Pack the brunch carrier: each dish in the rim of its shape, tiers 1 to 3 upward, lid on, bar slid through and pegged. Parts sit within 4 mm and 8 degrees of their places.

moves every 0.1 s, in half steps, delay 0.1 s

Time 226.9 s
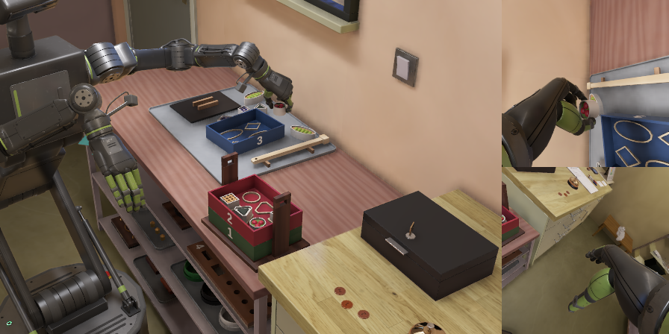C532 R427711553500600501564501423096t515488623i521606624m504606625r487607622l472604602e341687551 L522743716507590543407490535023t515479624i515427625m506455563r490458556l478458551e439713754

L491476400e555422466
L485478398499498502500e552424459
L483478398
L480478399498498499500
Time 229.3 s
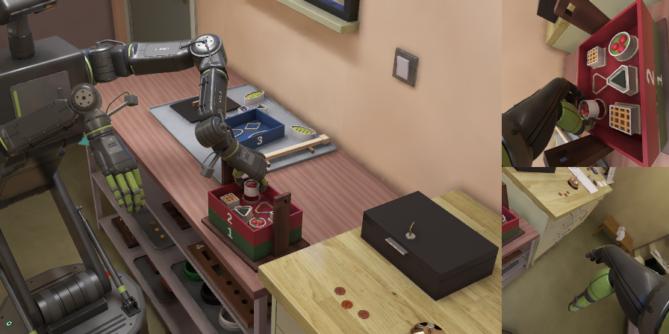C532 R427711553500600501564501423096t515488623i521606624m504606625r487607622l472604602e342687551 L499754621503591542404491526023t515479624i515427625m506455563r490458556l478458551e468680680

hold
Lt500486498r500499499
hold
hold
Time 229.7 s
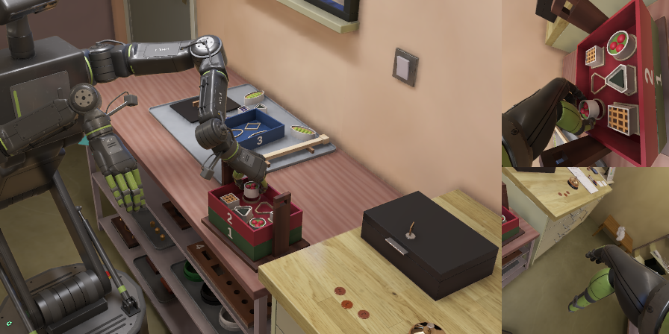C532 R427711553500600501564501423096t515488623i521606624m504606625r487607622l472604602e341687551 L499754621503591542404491526023t515479624i515427625m506455563r490457556l478458551e469681680

hold
hold
L498496503
hold
L496496502
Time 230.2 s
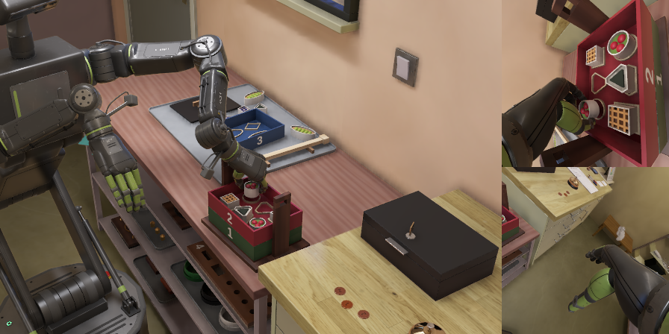C532 R427711553500600501564501423096t515488623i521606624m504606625r487607622l472604602e342687551 L499754621503591542404491526023t514479625i515428625m506455563r490457556l478458551e469681680

hold
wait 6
L497502500503500500500
L498508499
L498512499
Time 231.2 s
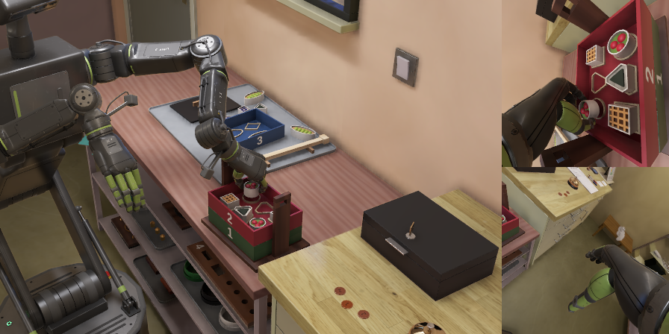C532 R427711553500600501564501423096t515488623i521606624m504606625r487607622l472604602e342687551 L499754621503590543404491526023t514479625i515428625m506455563r490457556l478458551e469681680

L498514499
L497510500
L497506500
hold
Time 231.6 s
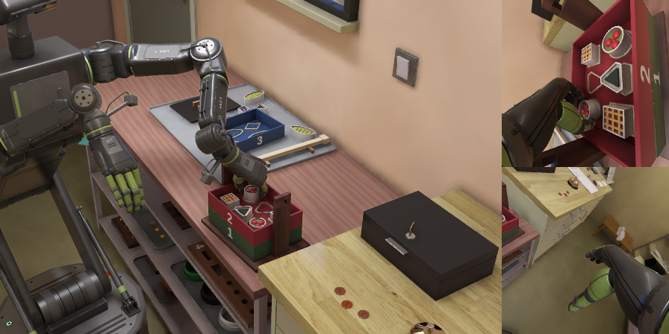C532 R427711553500600501564501423096t515488623i521606624m504606625r487607622l472604602e342687551 L499758621503590543404491526023t514479625i515428625m506455563r490457556l478458551e469683678

hold
Lt501489498i502511498
Lt500496499i500504499
Lt500501500i500499500
Lt500503500i500497500
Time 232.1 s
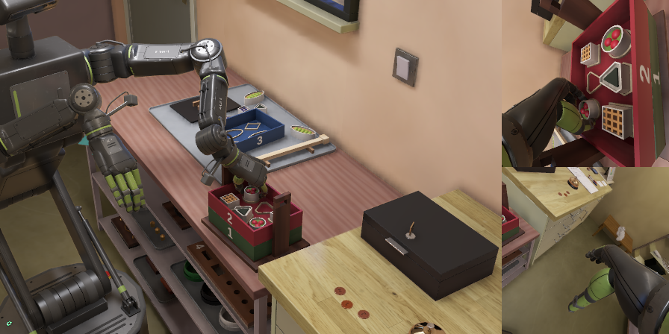C532 R427711553500600501564501423096t515488623i521606624m504606625r487607622l472604602e342687551 L500758621504590543404491526024t514480624i515427625m506455563r490457556l478458551e469683678

Lt500505500i500495500
Li500495500m500501505r500502504l500502503
Lt501503500i500497500m500501506r500501503l500501503
Lt501500500m500500506r500502507l501502506
Lm500500506r500501504l501501503
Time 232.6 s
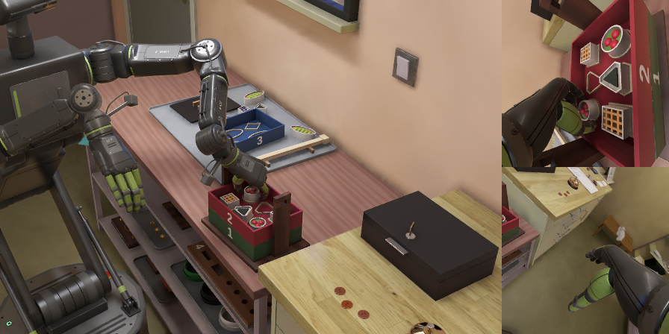C532 R427711553500600501564501423096t515488623i521606624m504606625r487607622l472604602e342687551 L499758621503590543404491526031t514485624i515422625m506456566r490459558l478459553e469683678

L497490500m500500505l501502504
L497480500m500501504r500500502l501501503
L497464500r500500502
L497452500m500500501r500500502l500500502
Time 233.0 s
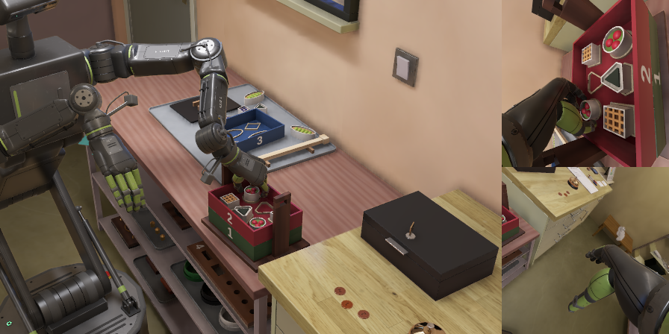C532 R427711553500600501564501423096t515488623i521606624m504606625r487607622l472604602e342687551 L499756621503590543404491526030t515484624i515422625m506456573r490460563l479461558e469682679

L497454500m500500501r500500502
L497464500501500498500r500500502
hold
L497492500
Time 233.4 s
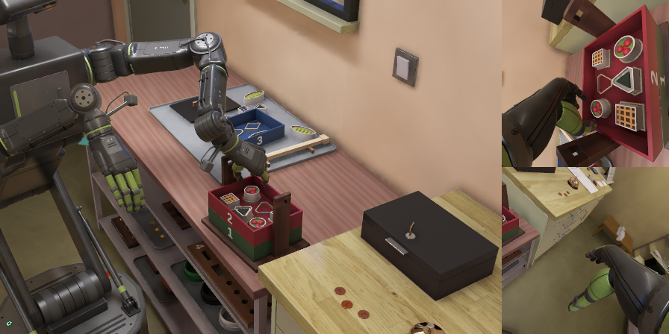C532 R427711553500600501564501423096t515488623i521606624m504606625r487607622l472604602e342687551 L499748621504590543404492526030t515484624i515422625m506457574r490460565l479461559e468679680

hold
hold
L497488500
L497474500e497486500
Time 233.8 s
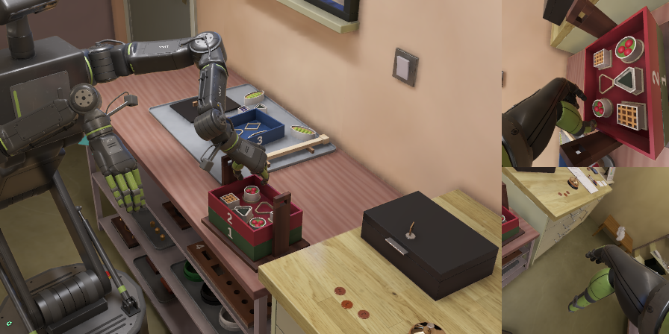C532 R427711553500600501564501423096t515488623i521606624m504606625r487607622l472604602e342687551 L499747621504590544404492526030t515484624i515422625m506457574r490460566l479461559e468678680

L497456500e495474504
L497440500
L497434500
L497436500
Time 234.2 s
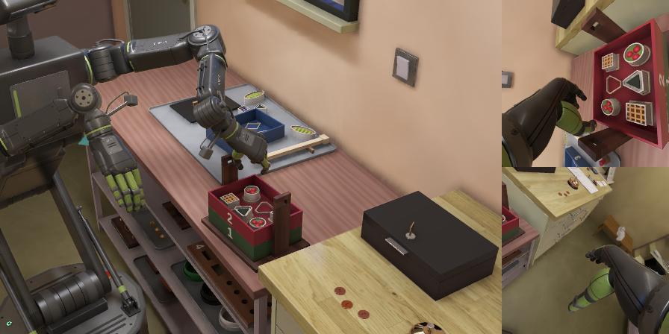C532 R427711553500600501564501423096t515488623i521606624m504606625r487607622l472604602e341687551 L500737621504590543404492526030t515484624i515422625m506457574r490460566l479461559e467674681

L497450500
L497468500
L497482500
hold
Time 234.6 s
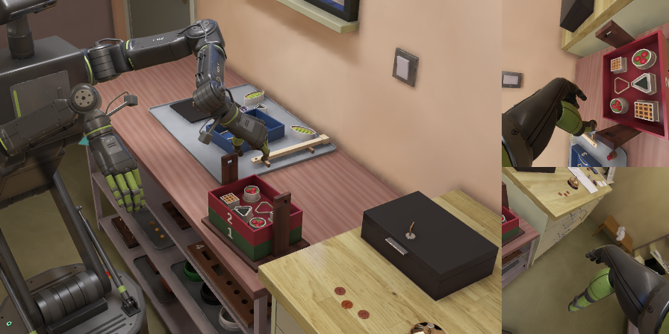C532 R427711553500600501564501423096t515488623i521606624m504606625r487607622l472604602e341687551 L500728621504590543404492526030t515484624i515422625m506457574r490460566l479461559e467670682

hold
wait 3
L496500499
hold
hold
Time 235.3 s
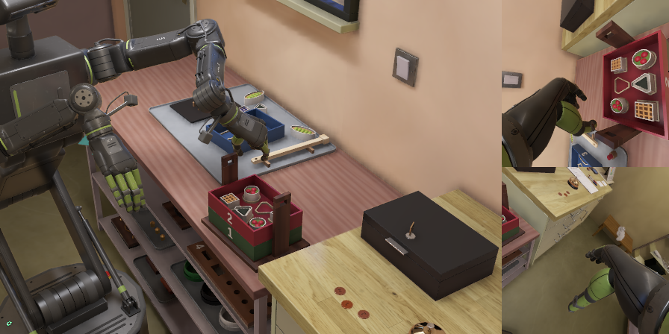C532 R427711553500600501564501423096t515488623i521606624m504606625r487607622l472604602e342687551 L499728621504590544404492526030t515484624i515422625m506457574r490460566l479461559e467670682

hold
Lt500501500i500499500m500500501
Lt500507501i502492501m499499511
Lt500516501i504482501m498490532
Lt500522500i505479500m499462547
Lt500521498i506482498m501440539
